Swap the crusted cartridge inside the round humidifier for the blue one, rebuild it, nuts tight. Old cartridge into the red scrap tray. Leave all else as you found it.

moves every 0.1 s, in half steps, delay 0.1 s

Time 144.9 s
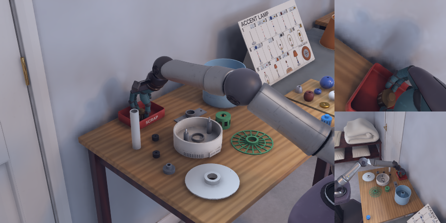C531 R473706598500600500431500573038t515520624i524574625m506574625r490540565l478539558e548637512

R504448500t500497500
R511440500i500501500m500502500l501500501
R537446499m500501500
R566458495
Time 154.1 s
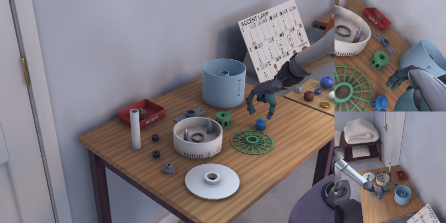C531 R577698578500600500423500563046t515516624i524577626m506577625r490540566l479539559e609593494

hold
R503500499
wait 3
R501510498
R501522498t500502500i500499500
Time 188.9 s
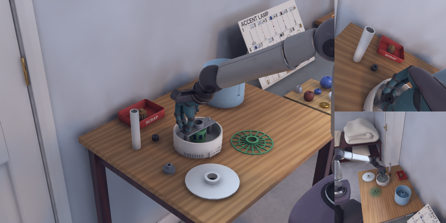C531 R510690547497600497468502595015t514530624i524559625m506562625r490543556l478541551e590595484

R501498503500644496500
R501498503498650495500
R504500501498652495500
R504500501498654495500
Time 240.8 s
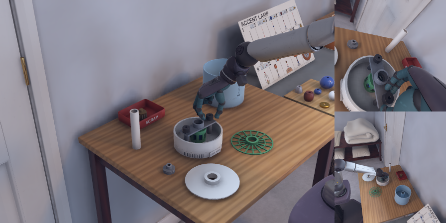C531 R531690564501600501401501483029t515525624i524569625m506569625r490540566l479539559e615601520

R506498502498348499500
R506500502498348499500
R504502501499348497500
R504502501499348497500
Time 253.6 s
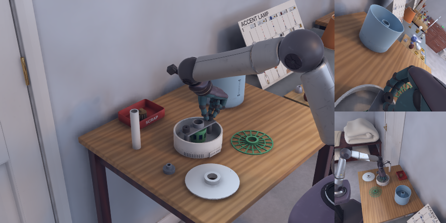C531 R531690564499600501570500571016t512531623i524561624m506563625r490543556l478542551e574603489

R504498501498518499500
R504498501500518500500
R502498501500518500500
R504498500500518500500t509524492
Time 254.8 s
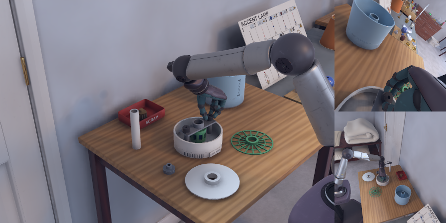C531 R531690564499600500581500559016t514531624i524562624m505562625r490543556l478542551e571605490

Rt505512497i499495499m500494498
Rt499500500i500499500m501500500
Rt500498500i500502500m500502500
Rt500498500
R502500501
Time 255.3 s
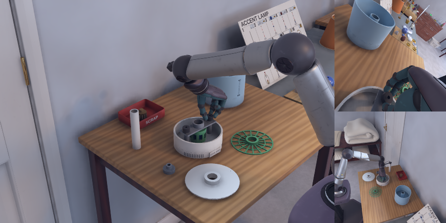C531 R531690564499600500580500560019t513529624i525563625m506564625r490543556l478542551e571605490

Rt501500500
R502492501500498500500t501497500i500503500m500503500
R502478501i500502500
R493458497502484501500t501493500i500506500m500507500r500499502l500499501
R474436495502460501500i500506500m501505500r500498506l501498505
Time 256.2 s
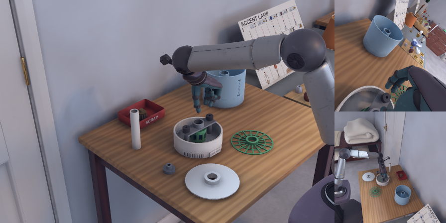C531 R522678563499600500556500583036t514521624i524572625m506572625r490540561l478539556e577601487

R382468479500406500500t501500500
R378476477502406501500r500500502
R377482479501406503500l500500501
R376486478501406503500r500501501
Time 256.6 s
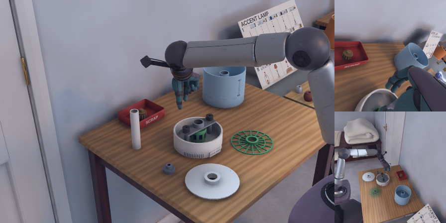C531 R503673560500600500508500600036t515521624i524573626m506572625r490539565l479539559e578601488

R377492479499406502500r500501501
R381496481499410502500
R391500482499418502500
R407502486501428503500
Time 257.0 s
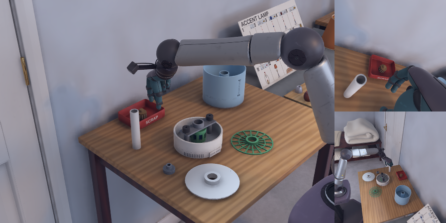C531 R483672556501600500459501591036t515521624i524573626m506572625r490540566l479539560e575603494

R430504488501444503500
R453506493499460502500
R472506496499476502500
hold
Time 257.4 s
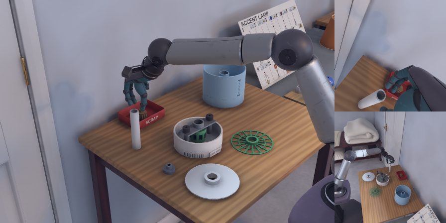C531 R472673554501600500433500575036t515521624i524573626m506572625r490540566l479539560e572606500

R496502499
hold
hold
hold
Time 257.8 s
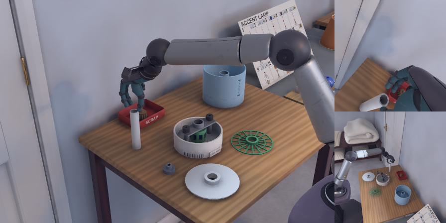C531 R470674554500600500431500572036t515521624i524573626m506572625r490540566l479539560e572607501

R503510499
R503520499
R503534499
R503542499i500499500m500501501
R504544500t500504500i500497500m500499500r500500499l500500499
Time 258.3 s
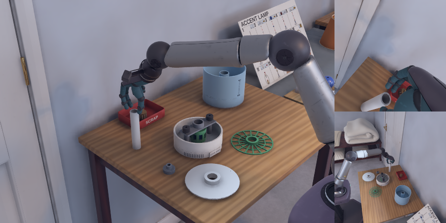C531 R470677554500600500431500572036t515521624i524573626m506572625r490540566l479539560e571607501

R504542501i500495500m500496500r499500500l501500500
R504534501t500504500i500494500m500495500r499500500
R502524501t500503500i500494500m500496500r500500501
Rt500503500i500494500m500495500
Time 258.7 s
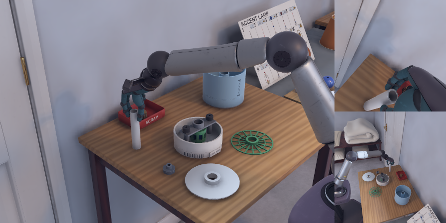C531 R470684554500600500431500572027t515525624i524567626m506569625r490540566l479539560e570608501

R503506499t500503500i500494500m500495500
Rt500503500i500494499m500495500
Rt500502500i500498499m500499500
Rt501509498i499496499m500498499r500500498l500500498
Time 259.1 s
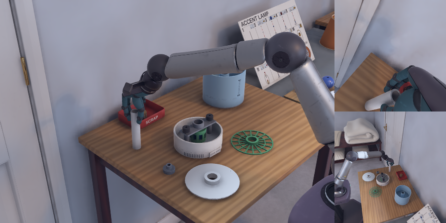C531 R470685554500600500431500572022t515526624i524561626m506564625r490540566l479539560e569608501

Rt501516496i499494498m500495498r500500497l500500497
Rt501517495i498492497m500493497r500500497
Rt501517495i498490497m500491497r500500497l501500497
R504492501r500500497
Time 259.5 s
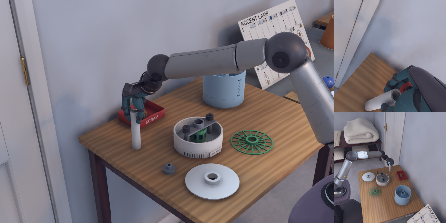C531 R470685554500600500431500572019t515528624i524561625m506565625r490540563l479539557e569608501

R506480500r500500497l501501498
R522462500r500500497l500500498
R546440498503500503500
R576428497505500504500r500501497l500500498
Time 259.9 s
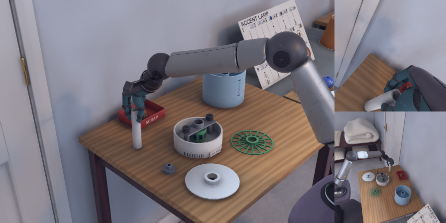C531 R472682554500600500431500572019t515528624i523561625m507564625r490540560l479540554e572606500

R603424494504500506500
R618426493504500506500
R627430493504500506500r499501499l500501499
R631436492505500504500
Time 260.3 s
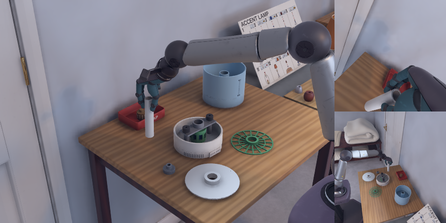C531 R484672554497600502431496572019t515528624i523561625m507564625r490541558l479540552e584599496

R633442493505500504500
R631448492505500504500i499492497m499491496r500501499l500501499
R629456493505500504500
R618466493505500504500
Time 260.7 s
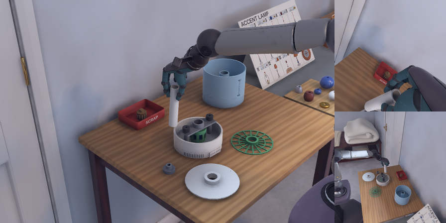C531 R504663553494600505431492572019t515528624i524561625m506564625r490542557l478541552e602592487

R603480494
R579494496504500501500
R553504496
R530510499
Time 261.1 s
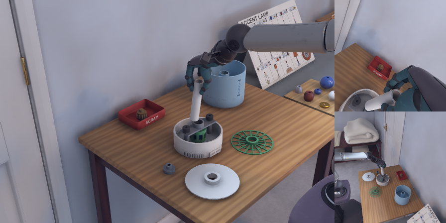C531 R521658552492599508431489572019t515528624i524560625m506564625r490542556l478542551e616591479

hold
hold
hold
hold
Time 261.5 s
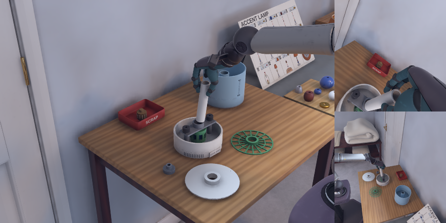C531 R525660552492599508431489572019t515528624i524560625m506564625r490542556l478542551e618591477

R494498504
R488498508501500498500
R488498508
R492500505
hold
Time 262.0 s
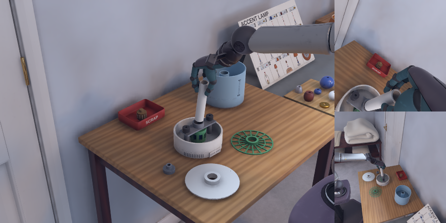C531 R523660553493599508431489572019t515528624i524560625m506564625r490542556l478542551e616591478

hold
R502498501
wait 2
R503500503
R503502503
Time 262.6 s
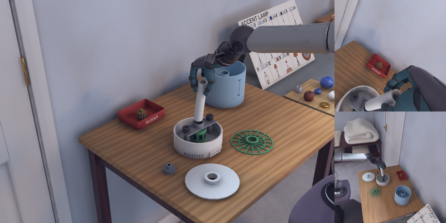C531 R523660553493599509431489572019t515528624i524560625m506564625r490542556l478542551e616591479

R503506503
R504508501
R502510501
R503508499
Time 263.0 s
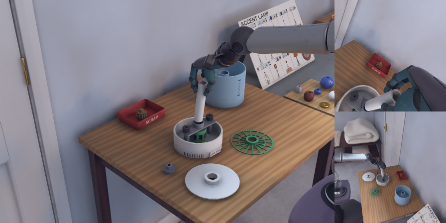C531 R523661553493599508431489572019t515528624i524560625m506564625r490542556l478542551e616591479

R503508499
R503506499
R502506501
R503504499
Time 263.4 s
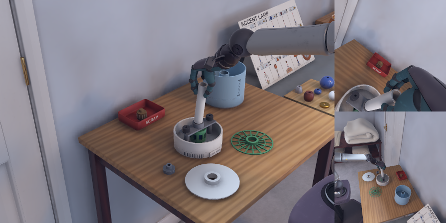C531 R523662553493599509431489572019t515528624i524560625m506564625r490542556l478542551e615591479

hold
R505500498
R505500498
R505500498
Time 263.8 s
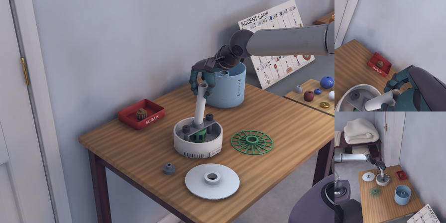C531 R523663553493599509431489572019t515528624i524560625m506564625r490542556l478542551e615591479

R505502498
R502502501499502497500
R496504505496502494500
R493504508494500493500
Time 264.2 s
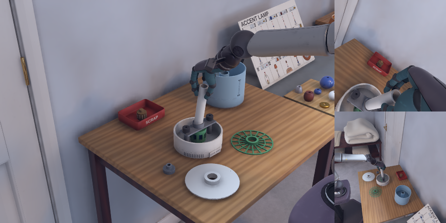C531 R523663553494599508431490572019t515528624i524560625m506564625r490542556l478542551e615591479

R490506509492500493500
R491504512490500492500
R491506512491500490500
R489504511491500490500
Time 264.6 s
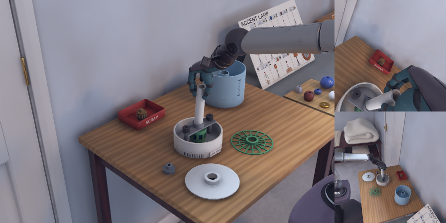C531 R522664555499600503431497572019t515528624i524560625m506564625r490542556l478542551e611591482

R493508508t503517495r500501499
R496510505495500496500
R499510502
hold
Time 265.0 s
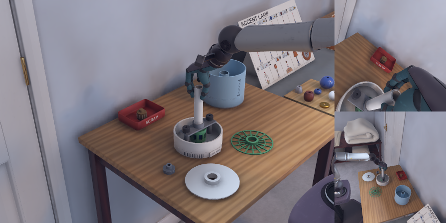C531 R520666556502600500431501572019t516528624i524561625m506564625r490543556l478542551e608591485

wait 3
Rt501515496i499493498m500493497
Rt500507498i499497499m500497499
Rt500499500i500501500m500501500
Rt500497500i500503500m500502500
Rt500496500i500504500m500504500
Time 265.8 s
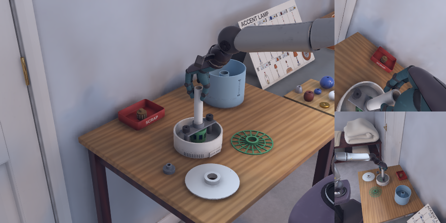C531 R520666556502600500431501572022t516526624i524562625m506565625r490543556l478542551e608591485

hold
Rt500499500i500504500r500500501l500500501
Rt500501500i500504500r500498504l500499504
Rt500499500i500505500m500503500r500497505l500499503
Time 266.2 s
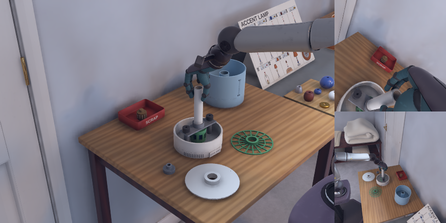C531 R520667556502600500431501572029t516524624i524567625m506568625r490542557l478541552e608591485

R503486499t499498500i500505500m500504500r500498506l501498505
R503470499l500500503
R504446500l500500503
R504428500501500503500r500500502l500500502
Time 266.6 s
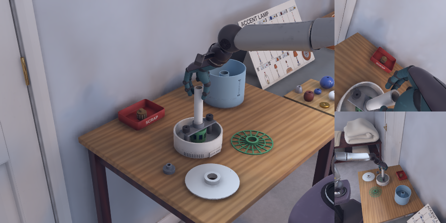C531 R520663555502600500431501572035t515522624i524572625m506572625r490540563l478540557e609591484

R506432502r500500502
R506456502499500504500r500500502
R506480502r500500502l501500501
hold
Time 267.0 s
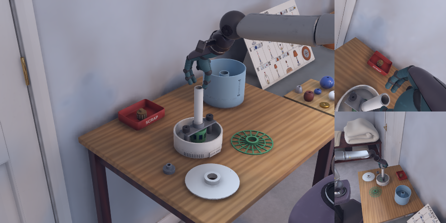C531 R521655556500600500431500572035t515522624i524572625m506572625r490540565l478540558e610591483

hold
Rl500499501
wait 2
R508502514t500495500i500504500m500504500
R516506532
R527512564
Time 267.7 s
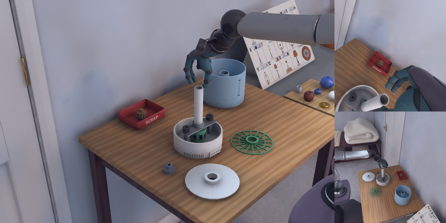C531 R521655557500600500431500572040t515520624i524574625m506574625r490540566l479539560e610591484

R540520592
R550526617
R555530632
R557532637
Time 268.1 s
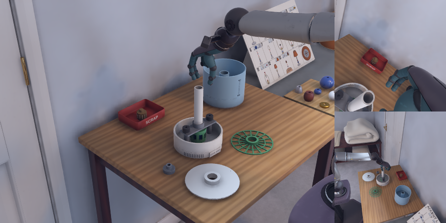C531 R527658571500600499431501572044t515517624i524576625m506576625r490540566l479539560e606592490

R556532639
R558532640
R556532639
R558534640
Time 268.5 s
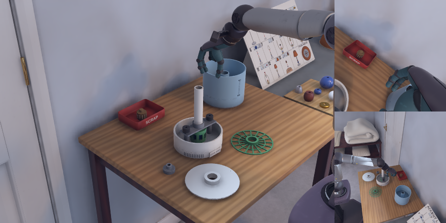C531 R534663590500600499431501572044t515517624i524576625m506576625r490540566l479539560e602595499

R557534637
R556536635
R554534629
R547532614
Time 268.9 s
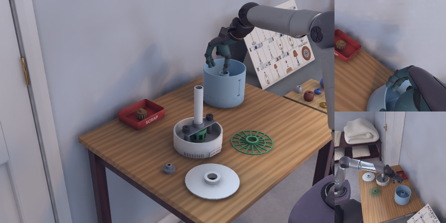C531 R544669615500600499431501572044t515517624i524576625m506576625r490540566l479539560e599603519

R539528594
R528522566
R520516544
R510510523
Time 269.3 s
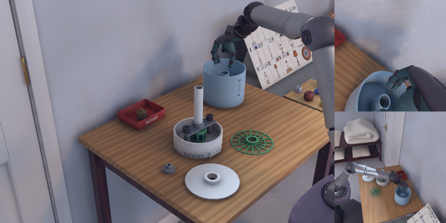C531 R550674629500600499431501572044t515517624i524576625m506576625r490540566l479539560e599610530

R505504510502500501500
hold
hold
hold
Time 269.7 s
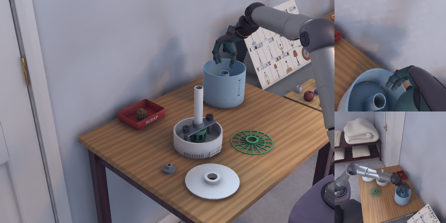C531 R550675632500600500431500572044t515517624i524576625m506576625r490540566l479539560e600611531

hold
hold
R501498496
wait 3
R501510498
R501522498
R501536498
